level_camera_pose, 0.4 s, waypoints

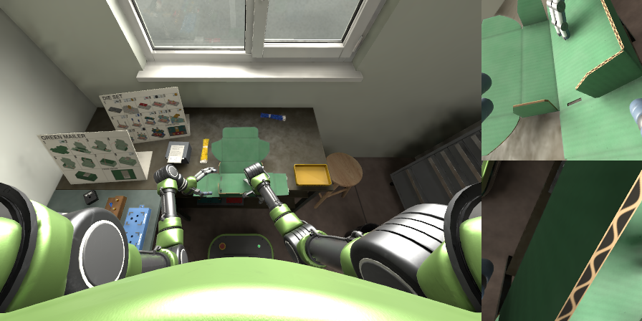R 74 957 315, -10 97 21, -53 -23 82, 126, tips 0 -69 147, 12 81 143, -12 80 144. L -151 854 331, 77 52 37, -17 73 -67, 117, tips 0 68 146, 12 -66 147, -12 -66 147. Base. Head 0 62. Camera 1700, 0 88 47, 100 0 0
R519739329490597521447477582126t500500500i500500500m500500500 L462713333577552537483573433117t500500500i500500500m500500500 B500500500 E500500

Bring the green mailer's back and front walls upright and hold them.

R519741328492598517446482582119t500498499i500494503m500494503 L459711336551569551542532415117
